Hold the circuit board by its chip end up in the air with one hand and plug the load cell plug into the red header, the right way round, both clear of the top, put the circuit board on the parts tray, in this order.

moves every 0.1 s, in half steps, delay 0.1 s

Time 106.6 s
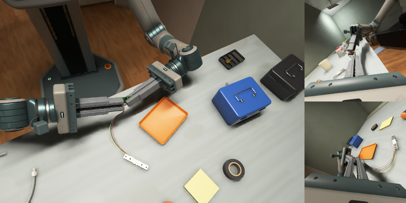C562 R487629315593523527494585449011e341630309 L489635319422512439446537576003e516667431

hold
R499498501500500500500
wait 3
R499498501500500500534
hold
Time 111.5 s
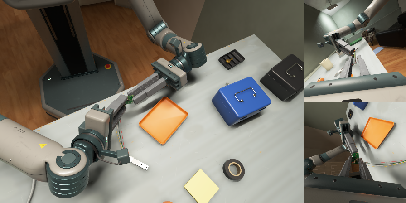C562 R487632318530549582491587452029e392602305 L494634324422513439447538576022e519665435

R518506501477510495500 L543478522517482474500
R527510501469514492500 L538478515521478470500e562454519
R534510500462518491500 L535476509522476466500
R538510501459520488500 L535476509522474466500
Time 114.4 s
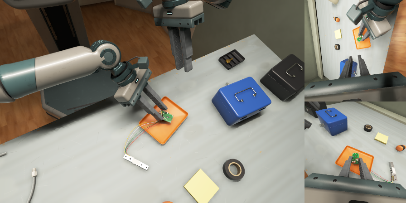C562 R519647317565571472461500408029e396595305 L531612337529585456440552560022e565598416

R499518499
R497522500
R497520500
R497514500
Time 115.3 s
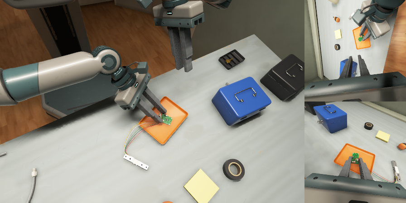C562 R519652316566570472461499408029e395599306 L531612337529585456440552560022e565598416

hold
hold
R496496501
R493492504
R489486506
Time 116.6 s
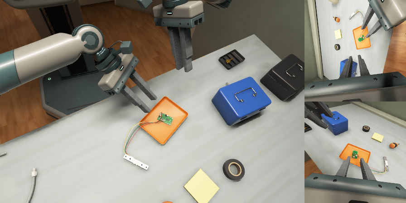C562 R507638321565570470460499409040e388592301 L531612337529585456440552560022e565598416

R442448525497502503500
R458462518
R475478512499502501500
hold
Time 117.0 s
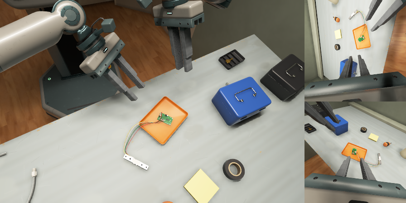C562 R497629325564570468458497409040e384585299 L531612337529585456440552560022e565598416

hold
hold
hold
hold
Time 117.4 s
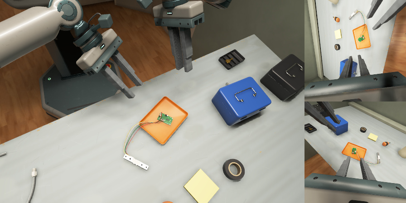C562 R496627326564570467458496410040e384584299 L531612337529585456440552560022e565598416

hold
hold
hold
hold
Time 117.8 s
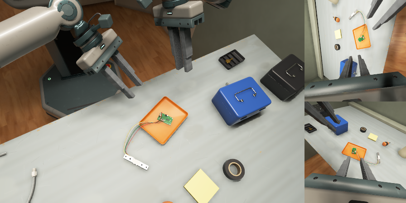C562 R496627326564570467458496410040e384584299 L531612337529585456440552560022e565598416

hold
hold
hold
hold
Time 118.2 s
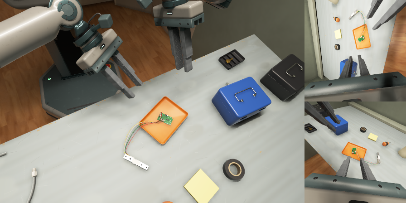C562 R496627326564570467458496410040e384584299 L531612337529585456440552560022e565598416

done
